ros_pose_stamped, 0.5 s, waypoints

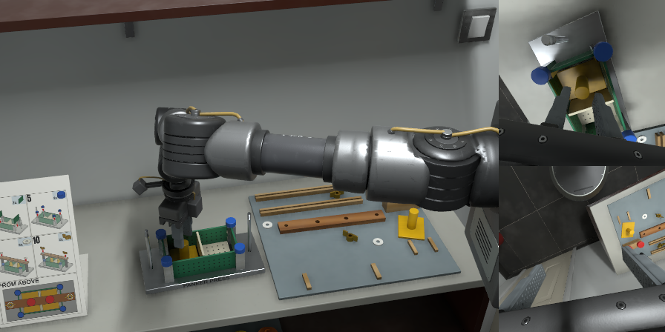R 382 -61 450, 0 0 -100, 0 100 0, 110. L 356 695 96, 0 0 -100, 94 -33 0, 32. Base. Camera -712 527 1066, 81 2 -59, 1 -100 -1
right_pose: {position: {x: 0.3816, y: -0.0614, z: 0.4505}, orientation: {x: 0.000, y: -1.000, z: 0.000, w: 0.001}}
right_gripper: {position: 0.1100}
left_pose: {position: {x: 0.3561, y: 0.6953, z: 0.0961}, orientation: {x: -0.817, y: -0.577, z: -0.001, w: 0.000}}
left_gripper: {position: 0.0324}
base: {forward: 0.0000, left: 0.0000, turn_left: 0.000}

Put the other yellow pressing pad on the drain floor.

right_pose: {position: {x: 0.3813, y: -0.0619, z: 0.4505}, orientation: {x: 0.000, y: -1.000, z: 0.000, w: 0.001}}
left_pose: {position: {x: 0.3237, y: 0.6100, z: 0.1049}, orientation: {x: -0.814, y: -0.581, z: 0.000, w: 0.001}}
base: {forward: -0.0001, left: 0.0000, turn_left: 0.000}
